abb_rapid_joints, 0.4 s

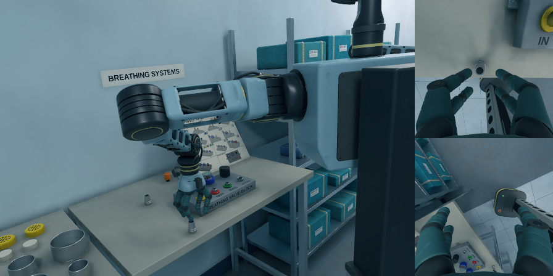R joints 102 61 -89 112 -80 98 45, 433 -241 295, 0 0 -100, -99 -13 0, 112, tips 19 -66 131, 19 66 131, -19 66 131, -19 -66 131. L joints 76 110 -108 131 -108 63 -32, 259 417 74, 1 0 -100, 55 -83 0, 39, tips 19 27 131, 19 -28 131, -19 -28 131, -19 29 131. Torso joints 784. Base. Camera -569 444 525, 96 -11 -25, -13 -99 -9
T_ROB_R: MoveAbsJ [102.0,60.7,-88.9,111.9,-80.1,98.5,44.7], vmax, fine, tool0;
T_ROB_R: g_MoveTo 111.7;
T_ROB_R: Set_thumb [18.6,-65.9,131.1];
T_ROB_R: Set_index [18.6,65.7,131.2];
T_ROB_R: Set_middle [-18.6,65.7,131.2];
T_ROB_R: Set_ring [-18.6,-65.7,131.2];
T_ROB_L: MoveAbsJ [75.6,109.8,-108.2,130.8,-108.5,62.8,-31.7], vmax, fine, tool0;
T_ROB_L: g_MoveTo 38.7;
T_ROB_L: Set_thumb [18.5,27.3,131.1];
T_ROB_L: Set_index [18.6,-27.6,131.4];
T_ROB_L: Set_middle [-18.6,-27.7,131.1];
T_ROB_L: Set_ring [-18.6,28.8,131.3];
Set_torso [784.1];
Set_base [0.0,0.0,0.0];

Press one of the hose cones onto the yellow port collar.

T_ROB_R: MoveAbsJ [102.0,60.7,-88.9,111.9,-80.2,98.4,44.7], vmax, fine, tool0;
T_ROB_L: MoveAbsJ [74.7,112.1,-108.6,131.8,-108.9,62.0,-33.1], vmax, fine, tool0;
T_ROB_L: g_MoveTo 33.0;
T_ROB_L: Set_thumb [18.5,24.2,130.1];
T_ROB_L: Set_index [18.6,-25.8,131.2];
T_ROB_L: Set_middle [-18.6,-25.6,131.9];
T_ROB_L: Set_ring [-18.6,24.7,130.3];
Set_base [-0.1,0.0,0.0];
